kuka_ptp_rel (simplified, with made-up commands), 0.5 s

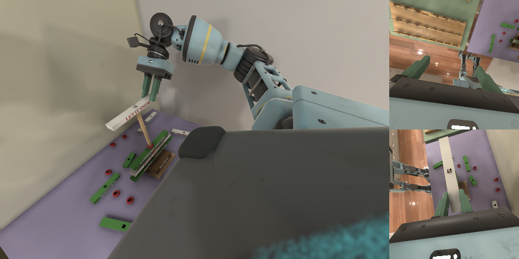R joints 123 73 -80 94 -52 90 -63, 473 -352 317, 0 61 -79, 100 0 0, 24. L joints 23 140 34 89 143 -108 26, 372 344 548, 0 0 -100, 0 -100 0, 110. Torso joints 403. Base. Head -63 45. Camera 152 -72 551, 32 -63 -71, -89 -46 0

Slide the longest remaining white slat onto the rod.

R: PTP_REL {A1 -4.78, A2 2.07, A3 -4.89, A4 2.87, A5 -1.89, A6 -7.85, A7 -5.16}
R: GRIP(11.6)
L: PTP_REL {A1 0.03, A2 0.01, A3 0.01, A4 -0.05, A5 0.01, A6 -0.04, A7 -0.02}
